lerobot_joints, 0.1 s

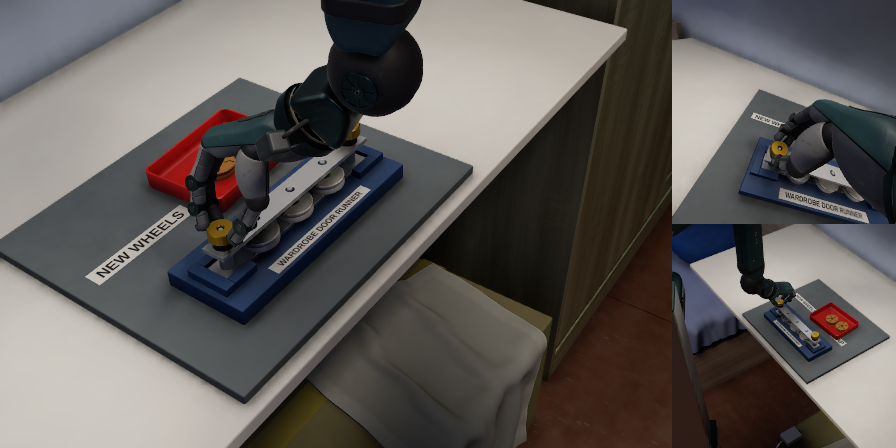R joints 51 74 107 -44 31, 412 -379 89, 35 6 -93, 26 -97 3, 19, tips 11 31 123, 24 64 125, 6 66 123. Torso joints 937. Base. Camera 600 249 639, -34 -68 -65, -88 47 -3
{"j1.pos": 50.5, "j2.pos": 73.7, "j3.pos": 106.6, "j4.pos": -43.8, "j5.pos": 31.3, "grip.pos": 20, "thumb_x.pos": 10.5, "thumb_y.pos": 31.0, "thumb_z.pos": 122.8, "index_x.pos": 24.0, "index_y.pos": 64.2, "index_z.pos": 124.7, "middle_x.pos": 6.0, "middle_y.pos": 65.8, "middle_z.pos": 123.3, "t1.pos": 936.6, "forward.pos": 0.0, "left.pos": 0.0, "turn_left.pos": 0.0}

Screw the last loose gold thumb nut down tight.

{"j1.pos": 50.6, "j2.pos": 74.0, "j3.pos": 106.4, "j4.pos": -43.6, "j5.pos": 31.6, "grip.pos": 7, "thumb_x.pos": 10.0, "thumb_y.pos": 30.0, "thumb_z.pos": 122.9, "index_x.pos": 23.6, "index_y.pos": 65.2, "index_z.pos": 124.7, "middle_x.pos": 6.0, "middle_y.pos": 66.4, "middle_z.pos": 123.3, "t1.pos": 936.4, "forward.pos": 0.1, "left.pos": 0.0, "turn_left.pos": 0.0}
